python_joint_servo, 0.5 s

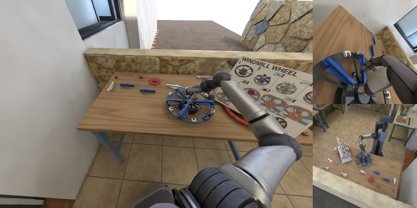R joints 149 98 46 96 -73 -73 -28, 438 -394 113, 1 9 -100, 87 49 5, 38, tips 13 14 104, 20 64 105, 6 65 105, -9 34 55. Torso joints 682. Base. Head -26 46. Camera 123 -38 536, 63 -30 -72, -43 -90 0
arm.servo_j([2.605, 1.717, 0.808, 1.682, -1.283, -1.267, -0.495])
arm.gripper.move(0.038)
arm.move_thumb(0.013, 0.014, 0.104)
arm.move_index(0.020, 0.064, 0.105)
arm.move_middle(0.006, 0.065, 0.105)
arm.move_ring(-0.009, 0.034, 0.055)
torso.move(0.682)
base.move(0.000, 0.000, 0.000)
head.move(-0.448, 0.798)

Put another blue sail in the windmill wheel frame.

arm.servo_j([2.604, 1.714, 0.806, 1.685, -1.283, -1.263, -0.490])
arm.move_thumb(0.012, 0.013, 0.105)
base.move(0.034, 0.029, -0.043)
head.move(-0.447, 0.798)
